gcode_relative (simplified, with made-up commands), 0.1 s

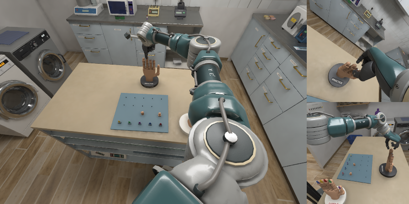R 644 -573 248, 3 -2 -100, 62 -78 3, 14, tips 14 26 124, 15 68 125, 6 43 73, -10 41 64, -22 40 58. Base. Camera 105 -61 716, 41 -44 -80, -73 -68 0

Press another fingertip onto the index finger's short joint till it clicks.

G91 G1 X-5.7 Y7.0 Z2.6 A0.0 B0.0 C3.7 S14.1
